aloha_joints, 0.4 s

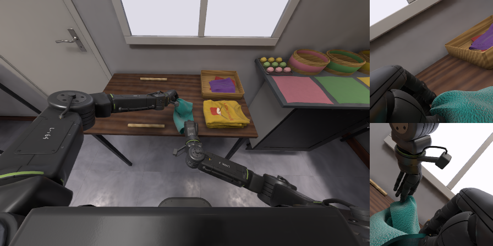R joints 20 23 -66 111 -50 -66 79, 491 -10 860, 69 6 -72, 71 5 70, 0, tips 12 31 105, 18 42 105, 3 40 106, -11 38 102, -24 40 92. L joints 80 24 -112 75 16 -28 104, 675 51 858, 28 -29 -92, -94 12 -32, 7, tips 14 -29 104, 18 -51 107, 3 -48 105, -11 -41 103, -23 -42 92. Torso joints 723. Base. Head 0 54. Camera 127 0 1383, 59 0 -81, 0 -100 0
[1.400, 0.425, -1.956, 1.301, 0.275, -0.481, 1.823, 0.09, 0.014, -0.029, 0.104, 0.018, -0.051, 0.107, 0.003, -0.048, 0.105, -0.011, -0.041, 0.103, -0.023, -0.042, 0.092, 0.347, 0.404, -1.158, 1.933, -0.869, -1.149, 1.377, 0.00, 0.012, 0.031, 0.105, 0.018, 0.042, 0.105, 0.003, 0.040, 0.106, -0.011, 0.038, 0.102, -0.024, 0.040, 0.092, 0.723, 0.000, 0.000, 0.000, 0.002, 0.941]

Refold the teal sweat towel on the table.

[1.398, 0.425, -1.954, 1.301, 0.271, -0.481, 1.824, 0.00, 0.015, -0.050, 0.095, 0.017, -0.034, 0.100, 0.004, -0.042, 0.103, -0.011, -0.041, 0.103, -0.023, -0.042, 0.092, 0.347, 0.439, -1.161, 1.929, -0.872, -1.132, 1.413, 0.00, 0.015, 0.056, 0.095, 0.016, 0.029, 0.100, 0.004, 0.034, 0.102, -0.011, 0.038, 0.102, -0.023, 0.040, 0.092, 0.723, 0.000, 0.000, 0.000, 0.004, 0.940]
